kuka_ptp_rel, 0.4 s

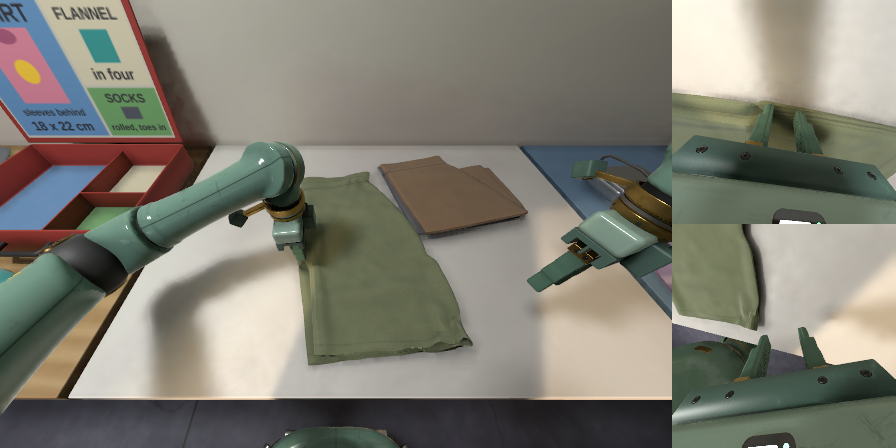R joints 61 81 -36 131 -113 117 -10, 370 -312 131, -9 24 -97, 33 -91 -26, 40. L joints 74 24 -64 103 112 -128 28, 499 76 21, 0 -8 -100, 100 6 -1, 29. Torso joints 200. Base. Head 0 50. Camera 207 0 448, 64 0 -76, 0 -100 0

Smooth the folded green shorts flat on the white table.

R: PTP_REL {A1 0.09, A2 -0.21, A3 -0.10, A4 -0.20, A5 -0.20, A6 0.21, A7 -0.13}
L: PTP_REL {A1 -1.40, A2 -0.37, A3 0.21, A4 -0.87, A5 -2.02, A6 0.79, A7 -1.48}
